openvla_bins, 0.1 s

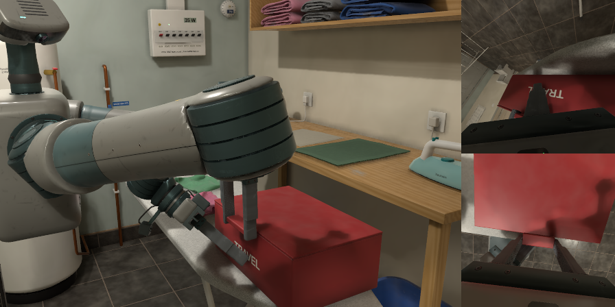R 18 147 848, 4 96 27, 46 22 -86, 80. L 22 219 862, 77 64 -5, -7 15 99, 0. Base. Camera 1369, -2 -97 -25

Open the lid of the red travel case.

128 127 128 128 128 128 139 128 128 128 128 128 128 0 128 128 128
